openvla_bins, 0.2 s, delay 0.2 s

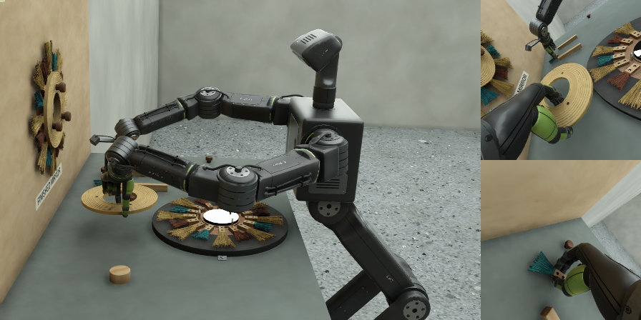R -433 63 2051, -6 95 31, -49 -30 82, 11, tips 15 34 124, 24 60 125, 6 60 125, -10 40 63, -21 39 56. L -311 124 1603, -7 93 37, 31 38 -87, 50, tips 15 -14 124, 23 -79 125, 6 -79 125, -10 -43 56, -22 -42 51. Base. Camera 1580, 6 -95 -31

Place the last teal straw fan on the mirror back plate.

139 108 117 129 108 121 0 128 128 128 128 128 128 128 128 128 128 128 127 128 128 127 128 128 128 128 128 128 92 128 128 128 128 128 128 128 128 128 128 128 128 128 128 128 128 128 128
